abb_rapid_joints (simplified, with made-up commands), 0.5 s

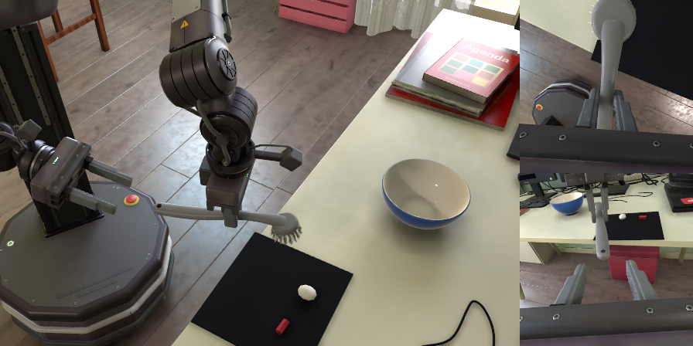R joints 84 22 -140 107 42 -34 -98, 482 89 859, 64 71 -29, 73 -68 -7, 50. L joints 100 20 -129 57 -68 29 -3, 608 242 851, -7 2 -100, 76 -65 -7, 17. Torso joints 690. Camera 1112 22 1474, -63 34 -70, 47 88 0
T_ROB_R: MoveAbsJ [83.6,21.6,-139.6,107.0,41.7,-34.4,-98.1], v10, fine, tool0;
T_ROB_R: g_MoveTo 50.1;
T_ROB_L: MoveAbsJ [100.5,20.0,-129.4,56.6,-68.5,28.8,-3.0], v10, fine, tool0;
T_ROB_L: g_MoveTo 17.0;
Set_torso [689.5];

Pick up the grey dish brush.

T_ROB_R: MoveAbsJ [81.8,23.4,-137.7,106.7,41.3,-31.5,-104.5], v20, fine, tool0;
T_ROB_L: MoveAbsJ [100.5,20.0,-129.3,56.5,-68.6,28.9,-2.9], v10, fine, tool0;
T_ROB_L: g_MoveTo 0.0;
